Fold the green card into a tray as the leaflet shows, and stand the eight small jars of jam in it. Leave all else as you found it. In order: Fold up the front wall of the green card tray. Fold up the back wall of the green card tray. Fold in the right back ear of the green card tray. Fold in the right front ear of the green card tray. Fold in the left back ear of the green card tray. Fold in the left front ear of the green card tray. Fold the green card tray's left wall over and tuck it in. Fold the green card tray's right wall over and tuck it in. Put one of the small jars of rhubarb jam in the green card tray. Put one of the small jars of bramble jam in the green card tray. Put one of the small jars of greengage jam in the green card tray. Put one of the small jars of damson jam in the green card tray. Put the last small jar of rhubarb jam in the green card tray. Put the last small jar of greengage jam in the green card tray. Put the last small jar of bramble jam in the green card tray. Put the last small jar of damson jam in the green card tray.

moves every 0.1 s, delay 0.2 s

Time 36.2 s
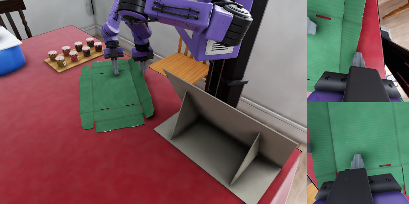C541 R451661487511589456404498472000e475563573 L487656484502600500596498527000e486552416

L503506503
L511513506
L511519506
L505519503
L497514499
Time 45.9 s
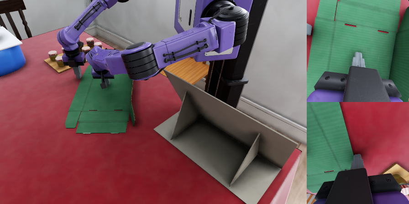C541 R405662480501600500400501499000e462570528 L443661468500589545600500501000e491580382

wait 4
R499501499
hold
hold
hold
R499503499 L500506500
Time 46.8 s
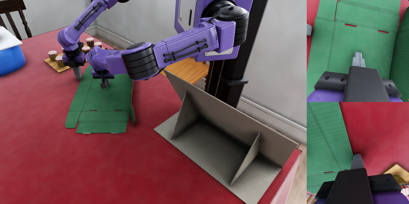C541 R404662480500600500400500499000e462570528 L443661468500589545600500501000e491580382

R499505498 L500507500
R502505498 L500507500500500500500
R505503499
R505502500
hold
hold
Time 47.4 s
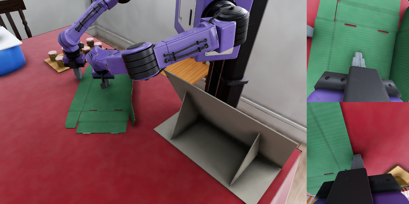C541 R405663479500600500400500499000e462570528 L443661468499589546600500501000e491580382

hold
R504501501
R505499501
R505496501
R506492500
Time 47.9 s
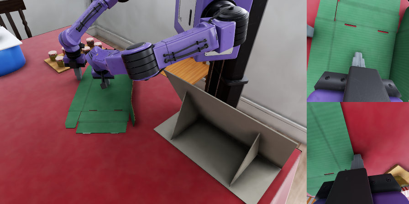C541 R405663480499600500400499499000e462569528 L443661468500589546600500501000e491580382

R507490500
R508489500
R508489499
R508490499
R508490499e500494507
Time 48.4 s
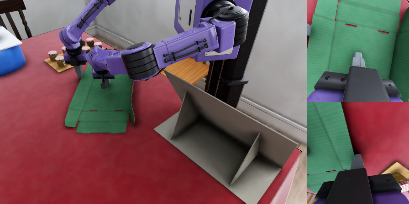C541 R407660480498600500400498499000e462566530 L444661468500589546600499501000e491580382

R508491499
hold
hold
L498507500
hold
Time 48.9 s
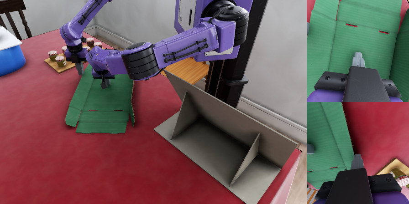C541 R409656480498600500400498500000e462563533 L444661468500589545600499501000e491580382

hold
R493507498
R484514498
R485520498
R492521500
R502516500
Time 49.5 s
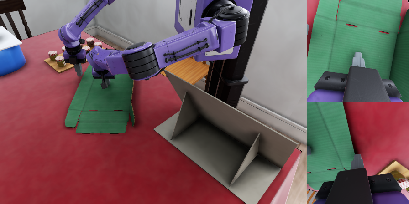C541 R407658480500600500400500499000e462566530 L444661468500589545600500501000e491580382

R506507501
R507497501
R505490501
R506486500
R508484500
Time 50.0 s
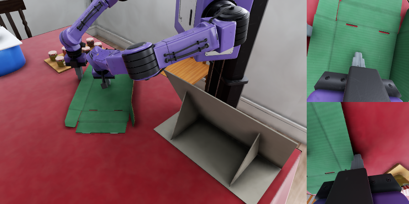C541 R407662480500600500400500499000e462569529 L444661468500589546600500501000e491580382

R511484500
R514484501e501485514
R518485501500500496500
R522487501500500492500
R525491501500499489500
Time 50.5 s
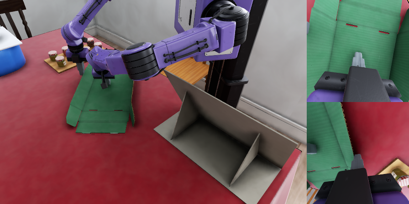C541 R410656480499600500400499500000e462562533 L444661468500589546600500501000e491580382

R527495501500499488500
R527499501500499488500
R527503501500500488500
R526506502501500489500
R525507502501500490500
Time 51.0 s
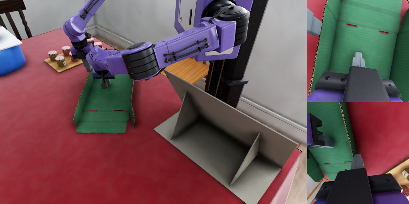C541 R421651480513599500401513499000e462558537 L444661468500589546600500501000e491580382

R524510502501499492500
R522512502e501505507
R518513501
R513513501
R511513501
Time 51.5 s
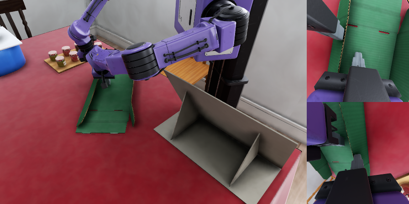C541 R431654480523597500403523500000e462559538 L444661468500589546600500501000e491580382

R511514501
hold
hold
hold
hold
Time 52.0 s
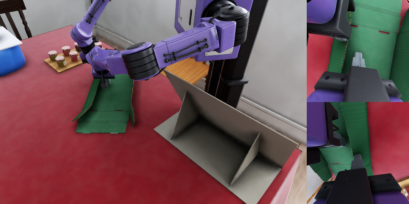C541 R432656480522597500403522500000e462560539 L444661468500589546600500501000e491580382

hold
hold
hold
R497495501
R486484500500500499500
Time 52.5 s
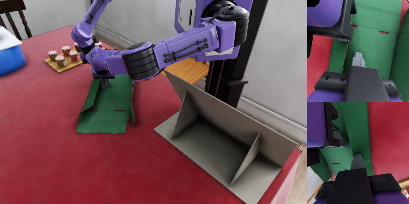C541 R433656480523597500403523499000e462560539 L444661468500589546600500501000e491580382

R474480500500500503500
R467482500500500508500
R464483499500500512500
R465482501500500513500e502489502 L498506500
R470483512500500510500e503491511 L498501500
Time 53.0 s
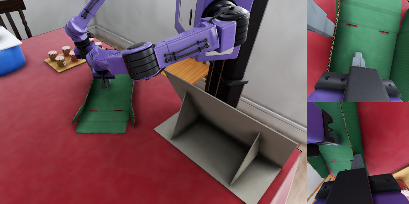C541 R424650480517598500402517499000e463558537 L444661468500589545600500501000e491580382

R474488526500499507500e503495519 L499494499499500500540
R475494538500499504500 L501489490493500500500
R476500543500499503500 L504487480487500500500
R478510542500500503500 L507490468483499500500
R482521537500500503500 L509496461481499500500e500475495
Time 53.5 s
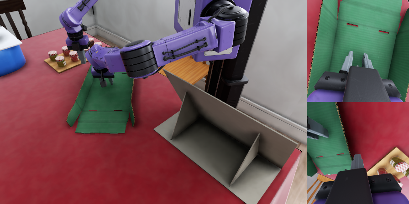C541 R411644489505600500400505499000e464555542 L444659466500591541600500501040e491578382

R488531524500500503500 L510501460481500500500e499478497
R494532512500499503500 L509505463480500499500e499482502
R499523503 L507510472480500499500e495487512
L505514480481499499500
R500503500 L502515490487500500500
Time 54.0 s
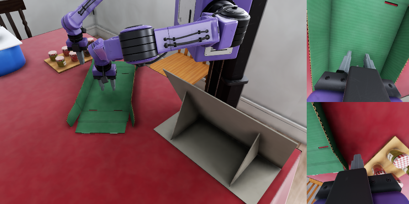C541 R405654501501600500400501498000e464560547 L448658450500599514600500502040e490566380

R500501500500500501500 L501514495
L501509498498500500500
L500504499
hold
hold
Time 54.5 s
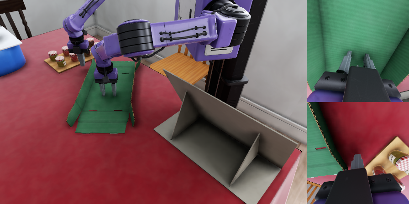C541 R406656501500600500400500498000e464561547 L448663447500600500600500502040e488565386

R512500508 L500505500
R525500515e509489527
R535500521e512488535
R538501520
R543501513
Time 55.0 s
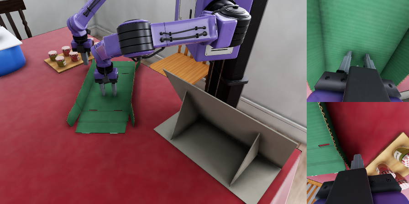C541 R411656504499600500400499498000e465559551 L448663447500600500600500502040e488565386

R549501501
R551501484
R547501469e499489493
R537501457e492494479
R526501450
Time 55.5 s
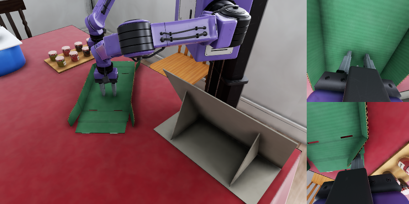C541 R431656505499600500400499498000e470553562 L448663447500600500600500502040e488566386

R510501449
R496500451
R483500458
R477501465e492512470
R475500475e494514478
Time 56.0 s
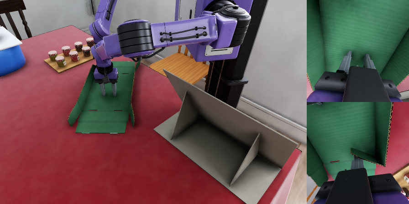C541 R438656484500600501400500498000e466551548 L448663447500600500600500502040e488566386

R478497484
R487482493500500499500
R499467499501500498500
R519465509501500497500
R538475518502500497500e510475525
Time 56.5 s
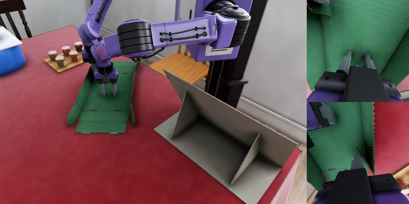C541 R430652475501600500400501498000e463555538 L448663447500600500600500502040e488566386

R551488524502500496500e511480529
R556496526502500496500e511484528
R558500526502500496500e511487524
R559501526503500496500e512486524
R559501526503500496500e512489522
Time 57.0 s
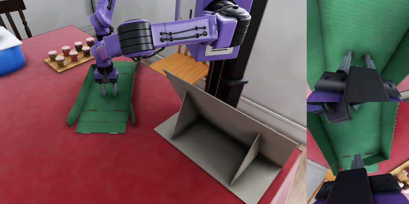C541 R446644483505600502400505498000e467544548 L448663447500600500600500502040e488566386

R559501527503500495500
R559501526502500495500
R559502526502500495500e511493517
R556509525502500496500e507499513
R550518522502500496500e500506506
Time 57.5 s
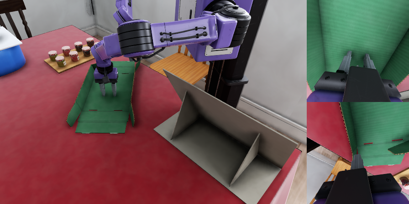C541 R475644495510599506401510498000e473539558 L448663447500600500600500502040e488566386

R534529515502500496500e491515495
R515534508502500496500e486521489
R494527509502500497500e492518498
R478514514
R470504519
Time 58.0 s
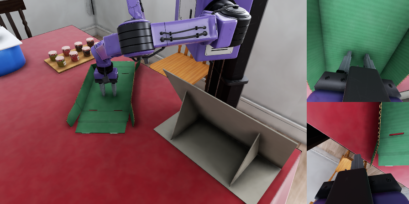C541 R491654502516598509401516499000e472542559 L448663447500600500600500502040e488565386

R465500518
R459500511
R451500500e498505500
R448500484e489507484
R452501469e483509471
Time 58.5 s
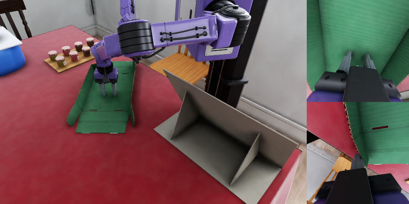C541 R476656509516598509401517499000e474545565 L448663447500600500600500502040e488566386

R462501457
R473500450
R489500449
R503500451e489505460
R515500458
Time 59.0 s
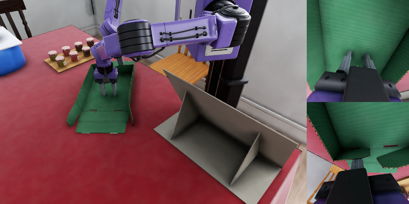C541 R459656496517598510401517499000e467548552 L448663447500600500600500502040e488565386

R522500465
R524501475
R522501483
R514500492
hold
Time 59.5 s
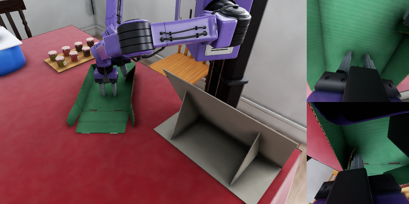C541 R466656477516598510401516499000e464549537 L448663447500600500600500502040e488565386

hold
hold
hold
hold
R490484500
R483470500e505487511
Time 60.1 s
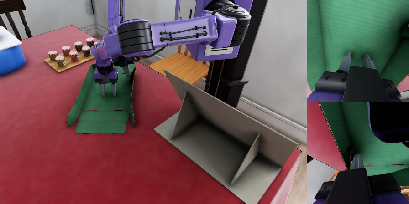C541 R469656476516598509401516499000e464548535 L448663447500600500600500502040e488565386

R484472499e504490511
R492486499e502496506 L500503499
L500487499
L499469499500500501500
L495452496e506473489
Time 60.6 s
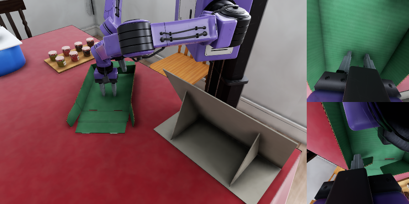C541 R464647475516598509401516499000e466545538 L448663447500600500600500502040e488565386

R499500499500500501540 L490449491500501501460e508476486
R486503490498500503500 L478462479500501501500
R471508479497501506500 L465479468
R460517471495501508500 L456493461
R460524471495502509500e494522478 L454499458500500501500e501512494
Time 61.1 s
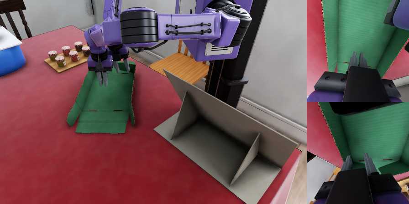C541 R462648474514599508401514499040e465545537 L443645442498600500600502501000e491556381

R472531479495501509500e495523484 L454500458e499515497
R486534489495501509500 L455500459e499515501
R496529497496501507500 L455500459500501502500e496515506
R499520499 L455502460e495518511
R500510500e499505498 L458509462e492523517
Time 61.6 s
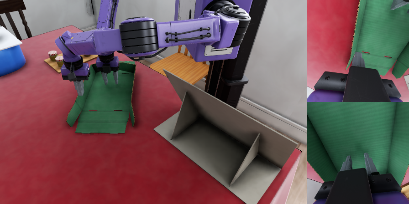C541 R449660464502600502400502500040e463553529 L423644423497600500600503501000e491561379

Re500501499 L463519466
R500504500 L475530477499500502500
L486535488
L495526497
L498514500
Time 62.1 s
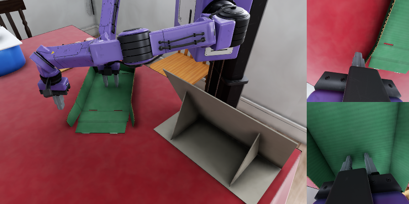C541 R449663464500600500400500500040e463555528 L407651409496600501600504500000e488572388

L499504501500501501500
hold
hold
R500505500 L510501493
L522501486
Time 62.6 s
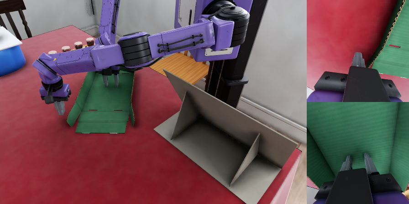C541 R449663464500600500400500500040e463555528 L407656409495600500600505499000e487575390

L531500481
L534500482
L541501489e521485459
L547501499e524486460
L550501515
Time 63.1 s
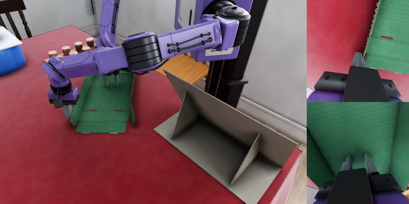C541 R449663464500600500400500500040e463555528 L418655403494600500600506499000e492570377

L547501530
L538501543
L527501549e492492512
L511501550e485497522
L496500548e482503528
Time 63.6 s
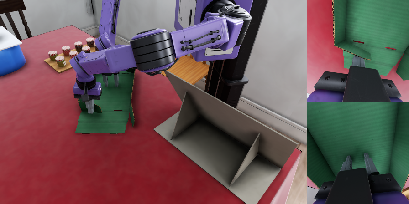C541 R449663464500600500400500500040e463555528 L438656413494600500600506499000e499563366

L484500542
L477501535
L475501526
L477497517
L487482507500500499500
